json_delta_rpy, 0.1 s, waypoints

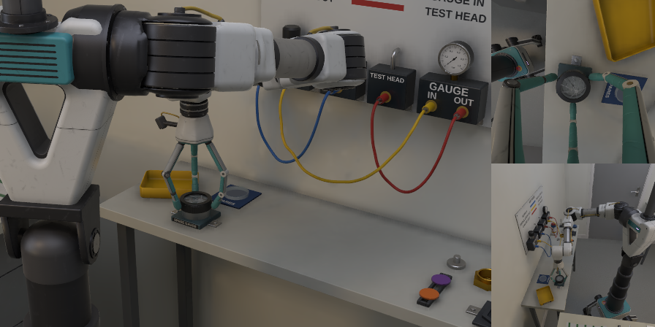R 527 -122 47, 0 0 -100, 68 -73 0, 76, tips 0 -44 199, 38 22 200, -39 22 200. Base. Camera -1067 -453 841, 91 13 -40, 14 -99 0

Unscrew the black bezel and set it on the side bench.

{"arm": {"position": {"x": 0.2, "y": -0.2, "z": -0.5}, "rotation": {"roll": 0.1, "pitch": -0.3, "yaw": -45.6}, "thumb": {"thumb_x": 0.0, "thumb_y": 0.1, "thumb_z": 0.0}, "index": {"index_x": 0.1, "index_y": -0.2, "index_z": 0.2}, "middle": {"middle_x": -0.3, "middle_y": 0.1, "middle_z": 0.0}}, "base": {"forward": 0.3, "left": -0.7, "turn_left": 0.0}}
